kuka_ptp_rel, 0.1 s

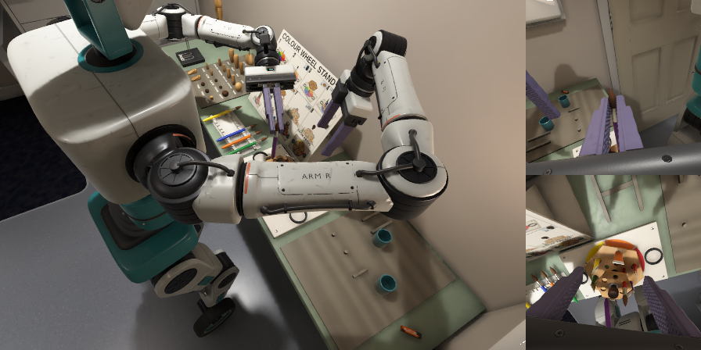R joints 96 44 -90 91 -70 95 88, 453 -195 237, -20 17 -97, -64 -77 0, 90. L joints 73 24 -79 92 -42 60 -73, 342 -120 282, -49 -80 -35, -85 53 0, 10. Torso joints 373. Base. Camera -13 -482 787, 38 44 -82, 77 -63 2

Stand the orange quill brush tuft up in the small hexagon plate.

R: PTP_REL {A1 -0.03, A2 0.03, A3 0.00, A4 -0.02, A5 -0.01, A6 -0.01, A7 -0.05}
L: PTP_REL {A1 -1.55, A2 -0.72, A3 0.08, A4 -0.90, A5 0.45, A6 -0.19, A7 -1.38}
L: GRIP(0.3)
